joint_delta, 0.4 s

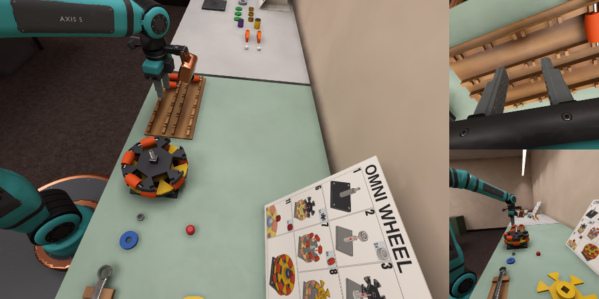R joints -47 -9 116 -1 73 58, 398 357 86, 0 -1 -100, 19 98 -1, 42. Camera 590 -260 581, 3 60 -80, 100 2 5

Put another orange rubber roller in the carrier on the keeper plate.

R437576445504473496500
